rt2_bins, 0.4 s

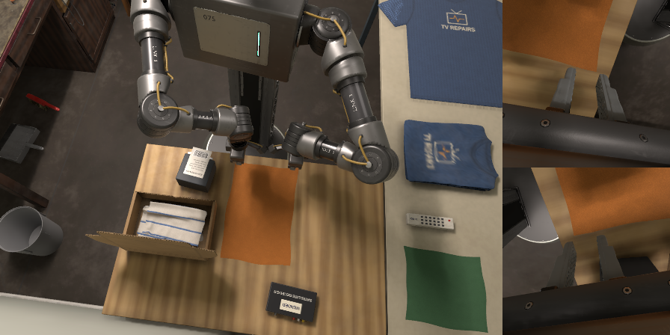R 313 68 106, 1 0 -100, 99 16 1, 28. L 275 263 106, 1 0 -100, -99 -16 -1, 28. Base. Camera 815 256 1295, -37 -11 -92, -29 96 1

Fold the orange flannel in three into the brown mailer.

0 124 128 118 128 129 128 190 125 128 118 128 128 128 191 128 128 128
